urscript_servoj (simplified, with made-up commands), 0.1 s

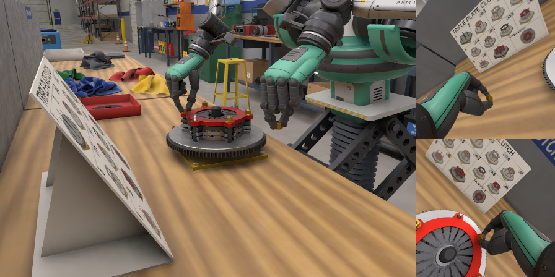R joints 140 21 -139 112 75 -38 86, 519 -43 119, -1 1 -100, 98 19 -1, 1, tips 14 35 124, 16 58 125, 6 45 62, -10 43 56, -22 42 50. L joints 125 86 -111 134 63 -73 63, 446 288 160, 0 -1 -100, -98 -18 1, 1, tips 17 -36 124, 17 -58 125, 7 -45 62, -11 -43 56, -22 -42 50. Torso joints 230. Base. Camera 796 821 342, -35 -88 -32, -93 37 -1
right: servoj([2.4490, 0.3687, -2.4178, 1.9540, 1.3052, -0.6663, 1.5027])
right: rq_move(252)
right: set_thumb([0.014, 0.035, 0.124])
right: set_index([0.016, 0.058, 0.125])
right: set_middle([0.006, 0.045, 0.062])
right: set_ring([-0.010, 0.043, 0.056])
right: set_little([-0.022, 0.042, 0.050])
left: servoj([2.1743, 1.4936, -1.9441, 2.3363, 1.1022, -1.2788, 1.0920])
left: rq_move(253)
left: set_thumb([0.017, -0.036, 0.124])
left: set_index([0.017, -0.058, 0.125])
left: set_middle([0.007, -0.045, 0.062])
left: set_ring([-0.011, -0.043, 0.056])
left: set_little([-0.022, -0.042, 0.050])
set_torso([0.230])
set_base([0.000, 0.000, 0.0000])

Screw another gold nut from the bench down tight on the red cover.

right: servoj([2.3766, 0.3700, -2.3133, 1.9403, 1.2830, -0.8925, 1.6875])
right: rq_move(255)
right: set_thumb([0.019, 0.049, 0.120])
right: set_index([0.018, 0.045, 0.120])
right: set_ring([-0.011, 0.043, 0.055])
right: set_little([-0.021, 0.041, 0.051])
left: servoj([2.1758, 1.4965, -1.9429, 2.3374, 1.1035, -1.2794, 1.0897])
left: rq_move(255)
left: set_thumb([0.018, -0.050, 0.119])
left: set_index([0.019, -0.044, 0.120])
